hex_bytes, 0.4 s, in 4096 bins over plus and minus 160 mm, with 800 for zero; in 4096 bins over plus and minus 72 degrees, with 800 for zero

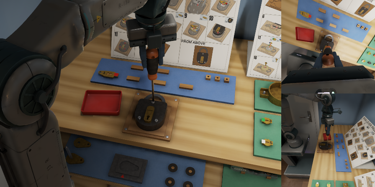R 1 519 566, 0 100 0, 98 0 18, 31. Camera 1584, -4 75 66, 100 6 0

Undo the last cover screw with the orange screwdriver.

8007FD83C800800800FFB
